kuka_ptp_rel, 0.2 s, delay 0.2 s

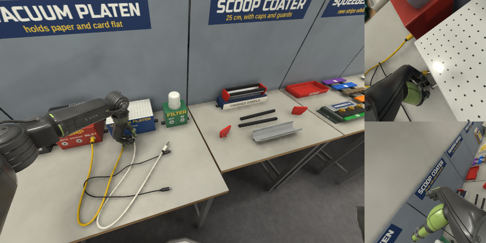R joints 111 52 -55 116 -128 92 -42, 499 -210 1430, 80 56 -19, 57 -82 -3, 96, tips 15 -12 123, 21 106 124, 4 106 125, -13 107 122, -28 104 102. L joints 82 26 -96 67 -99 83 -34, 587 167 865, 15 -48 -87, 18 -85 50, 8, tips 11 -37 123, 22 -60 126, 3 -61 127, -12 -52 122, -28 -55 109. Torso joints 428. Base. Camera 105 -11 1402, 71 -9 -69, -13 -99 0

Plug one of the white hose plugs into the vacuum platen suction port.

L: PTP_REL {A1 -0.13, A2 -0.35, A3 0.00, A4 -0.70, A5 -0.01, A6 -0.14, A7 -0.32}
L: GRIP(0.0)
